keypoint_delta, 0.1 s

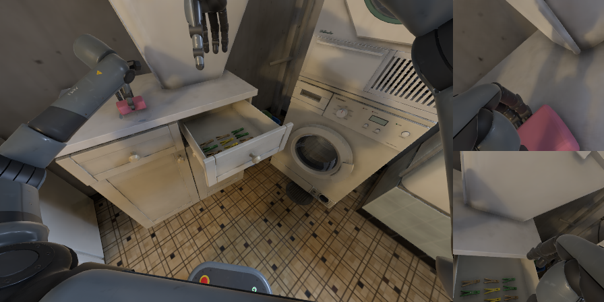R -46 102 392, 0 100 0, 12 0 99, 96, tips 17 -13 122, 29 106 124, 6 107 125, -18 107 121. L -392 318 566, -1 100 -1, 51 -1 -86, 48, tips 17 -10 124, 26 -75 125, 6 -73 125, -15 -70 122. Camera 522, 0 74 68, 100 0 0

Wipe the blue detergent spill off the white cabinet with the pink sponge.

R500500501499500499499501499 L491501514492501514507500487t499493499i500503500m500501500r500502500
